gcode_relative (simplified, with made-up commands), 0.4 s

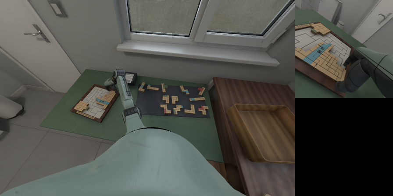R 643 415 53, -1 1 -100, 23 97 0, 41, tips 20 15 149, 20 97 150, 8 53 89, -13 48 80. Base. Camera 102 10 781, 57 7 -82, 13 -99 0

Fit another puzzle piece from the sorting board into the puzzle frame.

G91 G1 X-0.8 Y-23.8 Z17.2 A0.1 B-0.2 C-6.7 S40.5
